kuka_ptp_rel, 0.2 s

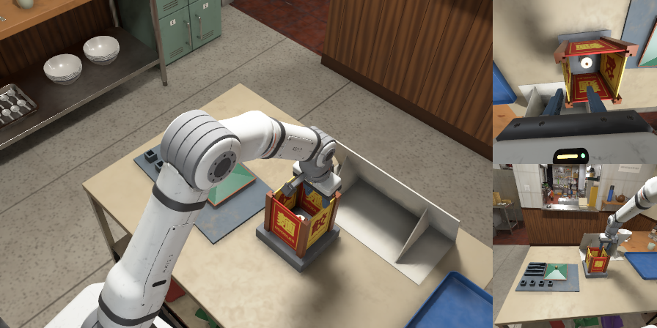R joints 10 28 104 0 36 -1, 620 -96 226, 20 -3 -98, 16 99 0, 45. Torso joints 557. Base. Camera -85 -384 1207, 53 38 -76, 59 -81 1

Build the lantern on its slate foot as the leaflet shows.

PTP_REL {A1 -4.61, A2 -0.43, A3 -0.67, A4 -1.38, A5 1.22, A6 5.88}
GRIP(47.8)
